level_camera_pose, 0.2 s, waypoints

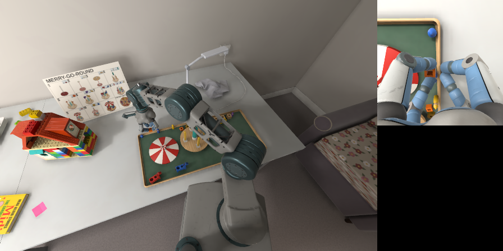R -234 715 493, 0 100 1, 47 -1 88, 16, tips 0 -22 156, 14 0 152, 0 13 153, -26 0 157. Base. Head 8 55. Camera 1526, 0 82 57, 100 0 0
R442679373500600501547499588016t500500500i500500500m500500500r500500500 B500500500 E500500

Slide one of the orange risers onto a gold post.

R453671374500600501549499587001t500506497i499500499r512500495
